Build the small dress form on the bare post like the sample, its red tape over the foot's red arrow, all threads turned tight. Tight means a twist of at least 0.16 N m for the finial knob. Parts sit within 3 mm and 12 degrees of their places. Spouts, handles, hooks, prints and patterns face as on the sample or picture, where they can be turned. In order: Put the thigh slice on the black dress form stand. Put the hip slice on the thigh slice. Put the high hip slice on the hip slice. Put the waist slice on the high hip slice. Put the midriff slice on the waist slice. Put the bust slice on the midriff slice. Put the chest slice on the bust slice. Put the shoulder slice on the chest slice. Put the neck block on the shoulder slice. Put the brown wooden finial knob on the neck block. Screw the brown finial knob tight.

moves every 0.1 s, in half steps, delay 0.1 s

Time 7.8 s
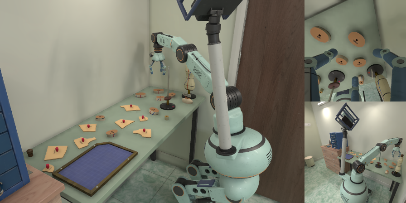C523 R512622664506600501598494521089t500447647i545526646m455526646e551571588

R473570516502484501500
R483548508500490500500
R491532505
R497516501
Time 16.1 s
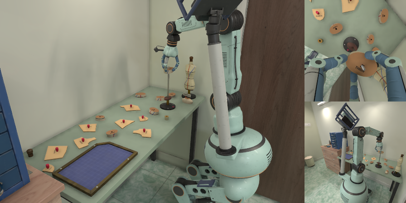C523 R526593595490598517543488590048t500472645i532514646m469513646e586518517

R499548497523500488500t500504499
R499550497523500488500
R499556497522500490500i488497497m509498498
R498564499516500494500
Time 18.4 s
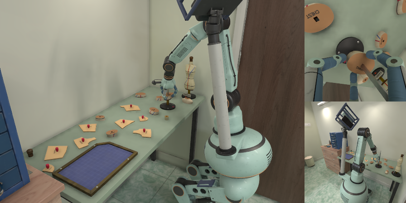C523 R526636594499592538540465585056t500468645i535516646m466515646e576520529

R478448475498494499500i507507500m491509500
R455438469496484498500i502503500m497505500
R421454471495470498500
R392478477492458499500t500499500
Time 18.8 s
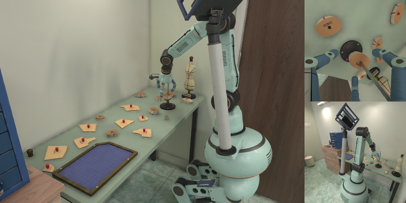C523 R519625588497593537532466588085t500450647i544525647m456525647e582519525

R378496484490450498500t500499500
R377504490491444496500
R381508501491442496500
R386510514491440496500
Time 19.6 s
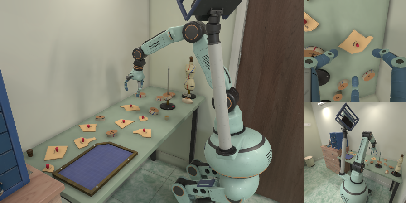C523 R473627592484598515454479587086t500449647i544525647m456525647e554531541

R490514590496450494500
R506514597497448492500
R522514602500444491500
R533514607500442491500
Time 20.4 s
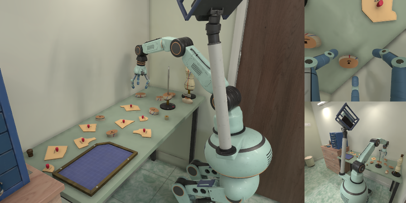C523 R482634638493600500403493522086t500449647i544525647m456525647e542558572

R531542567504468495500
R518550539503480497500
R508542517503490499500
R502530505
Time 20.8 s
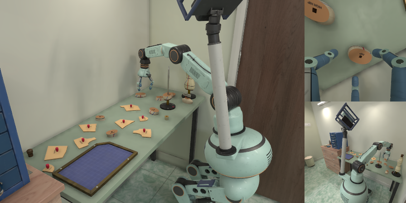C523 R486643648495600500400495505086t500449647i544525647m456525647e541566579

R500514500
hold
hold
R498514499501500498500t500506500i495497500m505497500
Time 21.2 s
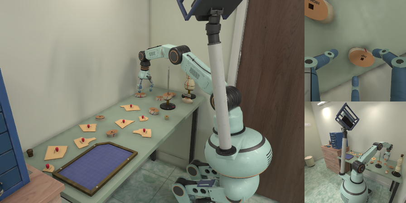C523 R486645648495600501400495505086t500449647i544525647m456525647e541567579

R499528497t500512500i489494500m510494500
R499536497498498499500t500512500m510494500
R500534500t500512500i489494500m510494500
R499526502500500500500t500512500i489494500m510494500
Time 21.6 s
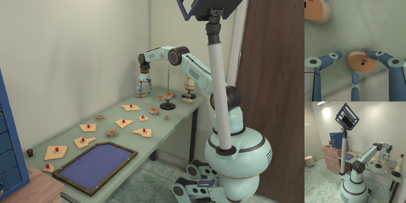C523 R486652648496600500400496504062t500462647i534519647m466520647e540570580

R500516500t500505500i496498500m504498500
Rt500501499i496498499m505498499
Rt500502498i491497497m509496497
R500504500t500505497i489495496m512495496
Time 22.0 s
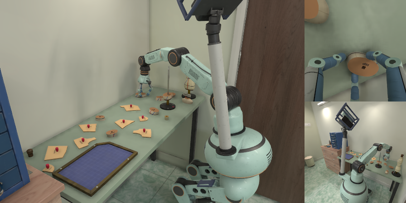C523 R486654648495600500400495504054t500468646i532516647m468517647e540570580

Rm511495497
Rt500503499
Rt500501500
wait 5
R500482500
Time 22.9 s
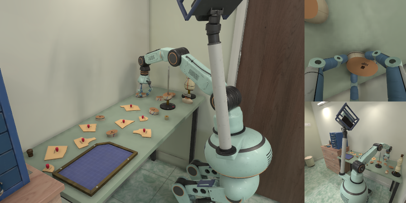C523 R486654648496600500400495504049t500472644i531514646m468515646e540570581

R503458499
R508426493
R516402483
R533390467
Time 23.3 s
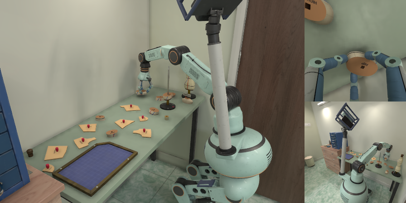C523 R487646647496600500400496504049t500472644i531514646m468514646e541566579

R547392453
R556394444
R563398439498494499500
R564402437499476497500
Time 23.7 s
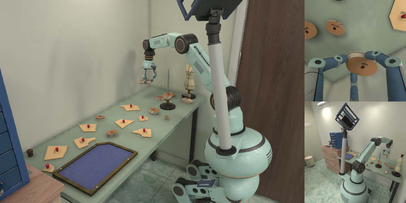C523 R496622638495600501400495504049t500472644i531514646m468514646e550547568

R564402437499456497500
R565402435498442499500
R566402436498434499500
R566402436500430500500
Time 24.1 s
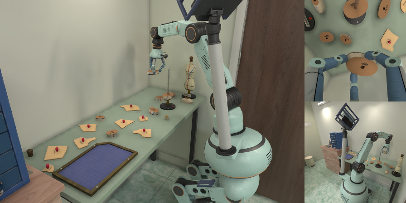C523 R512598622496600499405495470049t500472644i531514646m468514646e564529549

R564406437500432500500
R564412437498438499500
R560426440499446497500
R547470455499460497500
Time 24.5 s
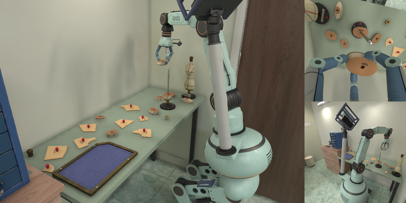C523 R524581610496600497425495434049t500472644i531514646m468514646e572523538

R528512473498476499500
R512528488498488499500
R504524495
R500514500
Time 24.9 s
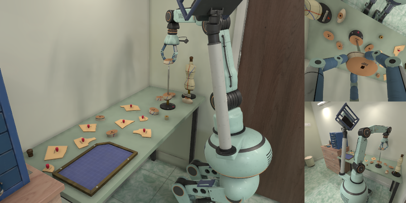C523 R531580603497600496441495420049t500472644i531514646m468514646e576520530

R500506500
hold
hold
hold
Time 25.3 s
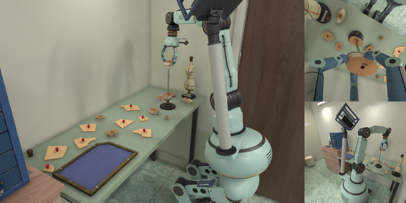C523 R531582603497600496441495419049t500472644i531514646m468514646e576520530

R499504502499500502500
R499510502498498504500
R499512502
R499510502499498502500
R500510500
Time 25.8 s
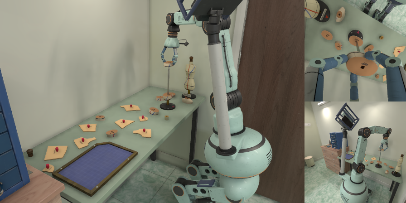C523 R531583603496600495442494419049t500472644i531514646m468514646e576520531

R500512500
R500510500
R500510500
R500512500
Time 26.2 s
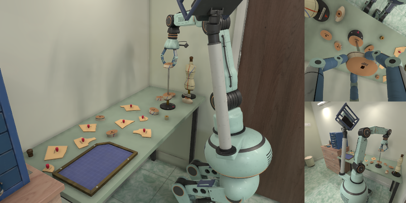C523 R531586603495600495442493419049t500472644i531514646m468514646e576520531

R500512500
R500510500
R500510500
R500512500
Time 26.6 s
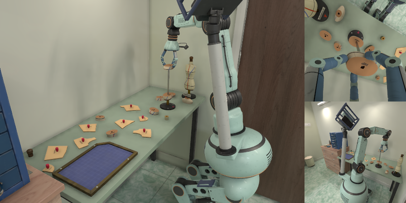C523 R531588603495600495442493419049t500472644i531514646m468514646e576520531

R500512500
R500508500
R500504500
hold
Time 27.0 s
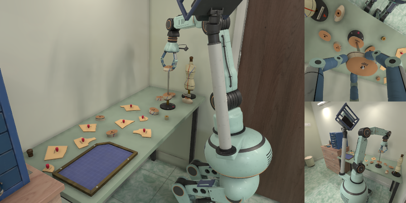C523 R531590603495600495442493419049t500472644i531514646m468514646e576520531

hold
R500510500
R500524500497500503500
R502534501490500508500
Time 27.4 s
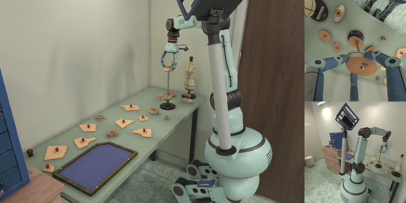C523 R531591603495600495442493419049t500472644i531514646m468514646e576520531

R503540503483500512500
R503542503481500513500
R503544503480500515500
R503548503481500513500
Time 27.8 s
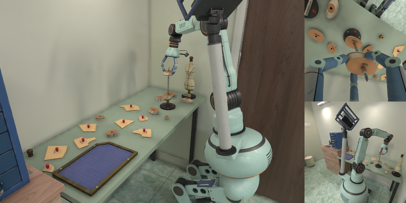C523 R531599603488598484443480420049t500472644i531514646m468514646e574522535

R501552503483500512500
R499566502490500508500
R500576500
R500582500
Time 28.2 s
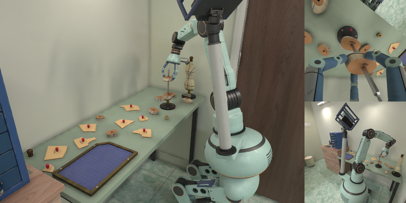C523 R531613603479594473446465423049t500471644i531515646m468515646e571525544

R500578500
R500570500i490497498
R500558500
R500540500
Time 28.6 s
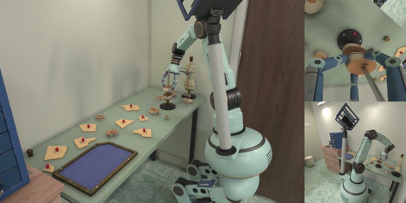C523 R531627603479594473446465423050t500471644i531515646m468515646e570527548

R500522500m510496497
hold
hold
hold
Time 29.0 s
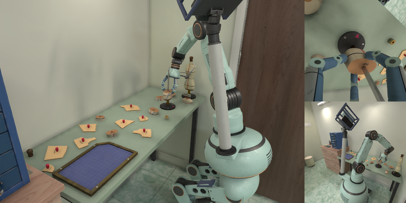C523 R531632603479594473446466423050t500471644i531515646m468515646e569528551

Rt500501500i495498499m505498499
R499498502t500501500i500500501m501500500
Rt500498500i502501500m498501500
R502496501t500495500i503502500m497502500
R505482504t500486501i508506499m491506500
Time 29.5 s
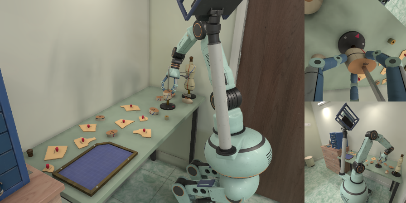C523 R531632604479594473446466423053t500470644i533515646m466516646e569528551

R508466510500502500500t500485502i508507500m492507500
R514442526501514498500i506506500m495506500
R520424544504528495500t500494501
R517438565508548493500
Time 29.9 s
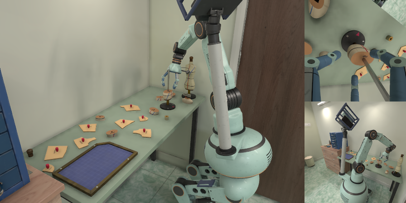C523 R534623608478594475440467427075t500455646i541522646m459522646e570527549

R509462581509566491500i500501500
R490480579508572488500
R471490564508568488500
R455494546506564487500
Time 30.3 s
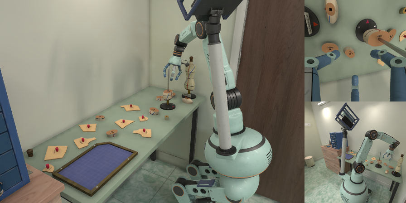C523 R534615624478597492411477462077t500454646i541523646m459523646e571527550

R447496529505560489500
R447502515502556490500
R448508509502556490500
R447520507500556489500
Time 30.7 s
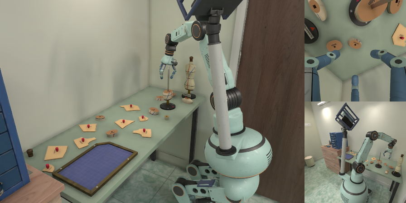C523 R523615630486599503401486503077t500454646i541523646m459523646e567529552

R449532506498558490500
R461546504496562489500
R473562501496564489500
R482574501496564489500
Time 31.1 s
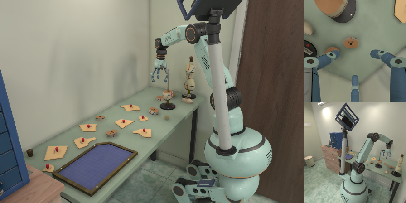C523 R514623632497600505412495546077t500454646i541523646m459523646e560534557

R490580502493564490500
R496578500493552492500
R500568500495536496500
R500548500498520499500
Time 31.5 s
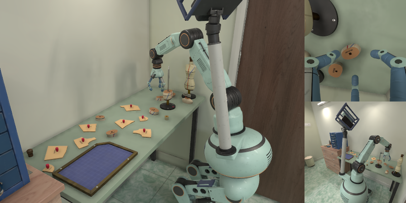C523 R512639632505600501438503578077t500454646i541523646m459523646e554542564

R500532500500508500500
R500516500
hold
hold
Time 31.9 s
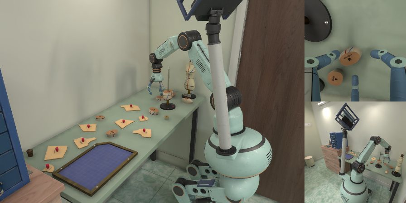C523 R512645632506600500443503582077t500454646i541523646m459523646e552545567

R501514498t500506500i495497500m505497500
R501528498t500512500i490494500m511494500
R500536500t500512500i489494500
R500536500t500512500i490495500m510494500
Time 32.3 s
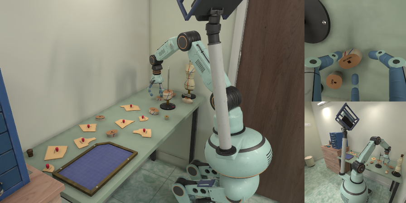C523 R512649632506600500443503582063t500462647i535520646m466520646e551546567

R500528500t500505500i491495500m509495500
R500516500t500505500i496498500m504498500
Rt500500499i496498500m499501500
Rt500504499i498499499m503497499
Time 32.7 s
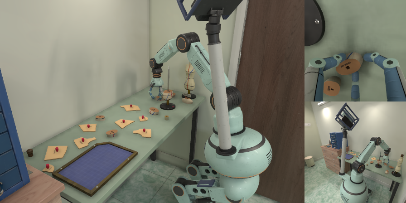C523 R512654632506600500443503582046t500469647i526515646m472517647e550548569

Rt500507498i494497498m508494497
R500502500t500509498i491495497m512491496
hold
Rt500509498i495497498m511490496
